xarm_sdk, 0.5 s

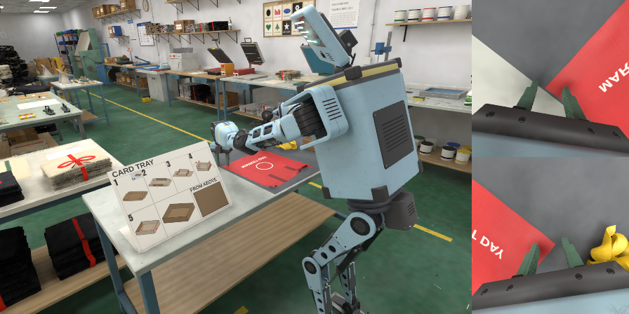R 650 -120 823, 9 15 -98, 79 -61 -2, 44. L 640 200 821, -2 -2 -100, -87 -50 3, 47. Base. Camera -525 1045 1474, 72 -58 -40, -64 -76 -5
right.set_servo_cartesian([649.8, -120.3, 823.3, -178.6, -10.0, 52.3])
right.set_gripper_position(342)
left.set_servo_cartesian([639.9, 200.0, 821.2, 178.4, -0.4, -60.0])
left.set_gripper_position(362)
base.move(0.0, 0.0, 0.0)

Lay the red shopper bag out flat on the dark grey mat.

right.set_servo_cartesian([648.8, -120.2, 811.3, -178.2, -9.9, 51.7])
left.set_servo_cartesian([639.9, 200.7, 809.8, 178.4, -0.3, -60.0])
base.move(-0.1, -0.1, 0.0)
